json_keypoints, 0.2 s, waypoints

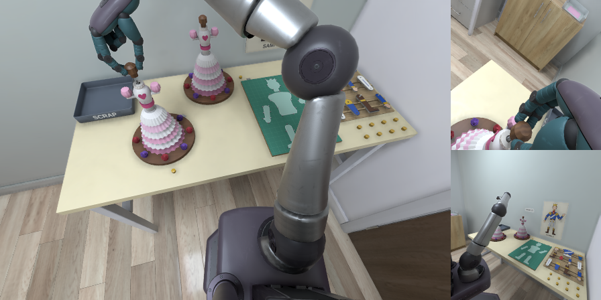R 381 384 286, -9 -4 -99, -42 91 1, 19, tips 15 30 124, 24 63 125, 6 63 125, -10 43 56, -22 42 50. Base. Camera 10 157 546, 52 2 -86, 3 -100 0
{"arm": {"points": [392.0, 388.0, 405.1, 388.8, 366.1, 285.6, 372.7, 401.1, 285.8], "thumb": [15.4, 29.6, 124.1], "index": [24.5, 62.8, 125.3], "middle": [6.2, 63.4, 125.1], "ring": [-10.0, 42.8, 55.7], "little": [-21.9, 42.0, 50.4]}, "base": [0.0, 0.0, 0.000]}

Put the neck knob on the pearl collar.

{"arm": {"points": [390.4, 388.0, 389.5, 384.2, 372.6, 270.0, 374.1, 394.5, 270.1], "thumb": [16.3, 46.3, 118.7], "index": [22.1, 53.7, 122.6], "middle": [6.3, 55.1, 122.3], "ring": [-10.1, 43.1, 55.7], "little": [-21.2, 41.1, 50.9]}, "base": [0.0, 0.1, 0.000]}
